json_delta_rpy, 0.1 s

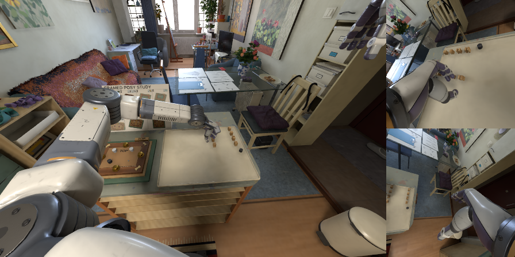R 591 -161 543, 0 0 -100, 100 0 0, 96, tips 15 -12 123, 21 106 124, 4 106 125, -13 107 122, -28 104 102. L 618 159 90, -1 1 -100, -94 35 1, 31, tips 15 -24 124, 24 -70 125, 6 -69 125, -10 -40 66, -21 -39 60. Base. Head 25 41. Camera 126 36 598, 68 32 -66, 42 -91 0

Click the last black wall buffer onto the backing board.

{"left": {"position": {"x": 9.3, "y": -26.8, "z": -0.7}, "rotation": {"roll": 0.0, "pitch": 0.0, "yaw": -6.9}}}
